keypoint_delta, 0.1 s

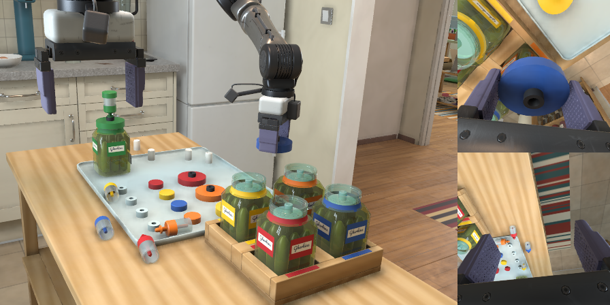R -162 139 607, 0 100 0, -87 0 -49, 94. L 112 320 1043, 0 100 0, 37 0 93, 77. Base. Camera 1330, 1 32 95, 100 -4 0

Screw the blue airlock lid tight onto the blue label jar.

R500500500 L542494450460500502538501500 B500500500
